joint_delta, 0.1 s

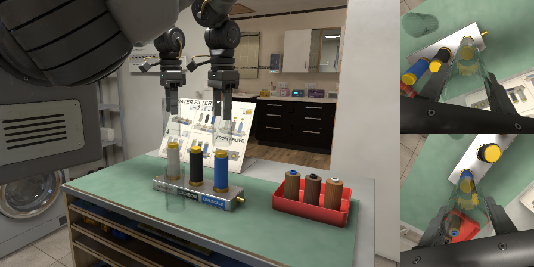R joints 122 7 -121 94 -61 30 -156, 536 -86 279, 1 0 -100, 47 88 0, 56. L joints 119 11 -112 102 -68 25 152, 502 91 278, 0 0 -100, 47 88 0, 56. Torso joints 803. Base. Camera -55 -561 402, 71 67 -23, 69 -73 -1

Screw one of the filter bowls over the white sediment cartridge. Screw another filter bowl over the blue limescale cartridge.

R479498494502509479504491 L478498494502507477503491 B500500500
